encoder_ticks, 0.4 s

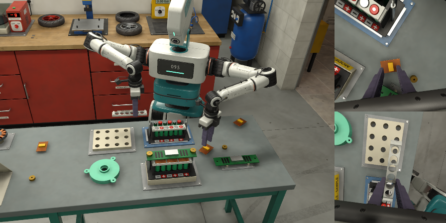R joints 127 38 -113 113 -63 81 -44, 394 -152 150, 0 -1 -100, -93 -36 0, 29. L joints 115 52 -117 113 102 -78 -60, 421 239 65, 0 0 -100, -89 45 0, 38. Torso joints 336. Base. Camera 1633 279 1094, -80 -17 -58, -23 97 4
3493,2476,759,3330,1328,2971,1546,29,3360,2635,720,3332,3207,1157,1362,38,336,0,0,2048

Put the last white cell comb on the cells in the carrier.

3496,2307,814,3312,1384,2919,1679,21,3358,2635,719,3332,3205,1160,1363,38,338,0,0,2048
